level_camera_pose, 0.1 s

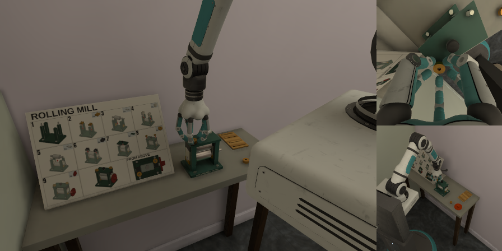R 19 402 685, 0 100 0, 37 0 -93, 34, tips 0 -26 147, 24 -8 147, 15 20 147, -15 20 146, -24 -8 147. Base. Camera 1364, 0 46 89, 100 0 0
R505601421500600500537500407034t500500500i500500500m500500500r500500500l500500500 B500500500

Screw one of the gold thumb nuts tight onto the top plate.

R505601421499600500537500407035m500499500l500500499
